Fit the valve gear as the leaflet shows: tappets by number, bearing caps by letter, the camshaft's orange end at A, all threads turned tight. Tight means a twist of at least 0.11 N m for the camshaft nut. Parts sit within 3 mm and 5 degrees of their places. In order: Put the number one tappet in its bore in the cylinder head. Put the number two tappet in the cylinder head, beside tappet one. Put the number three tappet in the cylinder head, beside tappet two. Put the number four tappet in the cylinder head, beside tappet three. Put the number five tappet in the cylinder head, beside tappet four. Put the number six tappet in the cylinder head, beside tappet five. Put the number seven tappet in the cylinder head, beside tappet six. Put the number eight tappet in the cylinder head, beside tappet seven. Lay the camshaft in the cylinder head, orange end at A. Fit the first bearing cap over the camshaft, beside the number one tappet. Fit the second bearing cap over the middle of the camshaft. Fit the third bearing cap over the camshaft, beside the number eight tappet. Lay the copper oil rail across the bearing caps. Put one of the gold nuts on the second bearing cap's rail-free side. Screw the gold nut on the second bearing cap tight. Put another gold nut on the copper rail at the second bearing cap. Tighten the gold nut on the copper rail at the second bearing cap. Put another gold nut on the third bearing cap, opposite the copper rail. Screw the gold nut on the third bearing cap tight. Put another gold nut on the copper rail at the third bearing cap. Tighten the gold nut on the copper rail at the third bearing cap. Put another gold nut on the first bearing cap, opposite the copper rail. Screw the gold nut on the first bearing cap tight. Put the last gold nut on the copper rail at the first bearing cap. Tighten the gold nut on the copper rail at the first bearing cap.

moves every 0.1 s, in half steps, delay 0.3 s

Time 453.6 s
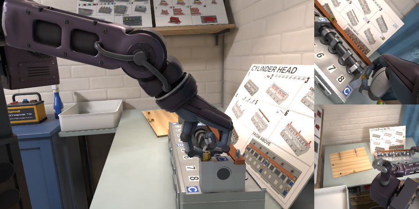C513 R521542330499600500598501518003t515528591i515549592m505538558r492533553l482533548e435479331

Rt494499500i506500500
Rt490501500i509498500
Rt491502500i508497500
Rt495504500i503495499
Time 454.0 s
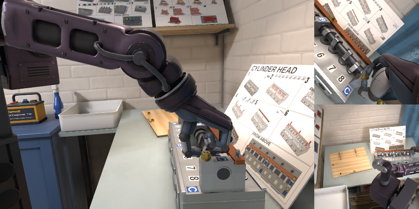C513 R521542330499600500598501518009t515525590i516554592m505538558r492533553l482533548e435479331

Rt501506500i498493499
Rt505508499i495491498
Rt506506499
hold
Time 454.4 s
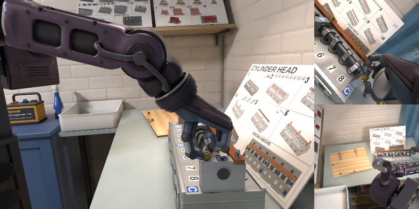C513 R521542330499600500598501518004t505527590i524550591m505538558r492533553l482533548e435479331

Rt506505498i497495497
Rt506505497
Rt506505497i496495496
Rt507505497
